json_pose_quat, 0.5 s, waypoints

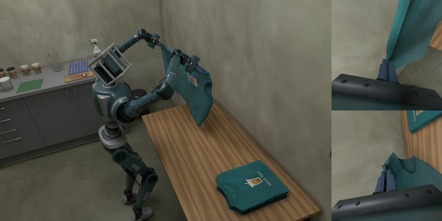R 577 -298 1373, 67 -47 -57, -65 0 -76, 4. L 571 301 1376, 77 0 -64, -64 -1 -77, 3. Base. Camera -238 -1527 2095, 32 76 -56, 89 -45 -10
{"right": {"position": [0.577, -0.298, 1.373], "rotation": [0.129, -0.552, 0.694, -0.443], "gripper": 0.004}, "left": {"position": [0.571, 0.301, 1.376], "rotation": [0.299, -0.646, 0.636, -0.300], "gripper": 0.003}, "base": [0.000, 0.000, 0.000]}

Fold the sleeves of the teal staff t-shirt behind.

{"right": {"rotation": [0.128, -0.551, 0.695, -0.444], "gripper": 0.003}, "left": {"position": [0.571, 0.302, 1.377], "rotation": [0.300, -0.645, 0.636, -0.300], "gripper": 0.001}, "base": [0.015, 0.018, -0.140]}
